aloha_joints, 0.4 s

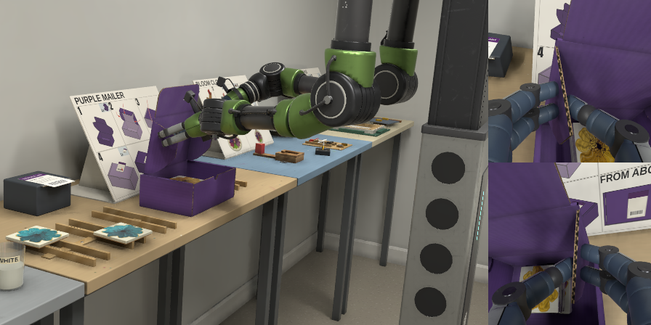R joints 8 -5 97 62 -68 52, 579 -166 190, 71 16 -68, 7 -98 -16, 0, tips 0 0 142, 12 18 147, -12 17 144. L joints -18 -8 90 77 -34 28, 575 16 189, 89 -18 -42, -13 -98 13, 1, tips 0 1 142, 12 -18 147, -12 -17 144. Torso joints 842. Base. Camera -290 1416 491, 41 -89 -21, -90 -44 6
[-0.307, -0.142, 1.577, 1.350, -0.598, 0.494, 0.01, 0.000, 0.001, 0.142, 0.012, -0.018, 0.147, -0.012, -0.017, 0.144, 0.146, -0.092, 1.700, 1.082, -1.191, 0.899, 0.00, 0.000, 0.000, 0.142, 0.012, 0.018, 0.147, -0.012, 0.017, 0.144, 0.842, 0.000, 0.000, 0.000]

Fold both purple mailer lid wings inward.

[-0.330, -0.166, 1.491, 1.674, -0.562, 0.063, 0.00, 0.000, -0.005, 0.138, 0.012, -0.002, 0.141, -0.012, -0.012, 0.143, 0.158, -0.160, 1.675, 1.197, -1.117, 0.662, 0.00, 0.000, 0.005, 0.139, 0.012, 0.002, 0.142, -0.012, 0.014, 0.144, 0.842, 0.000, 0.000, 0.000]
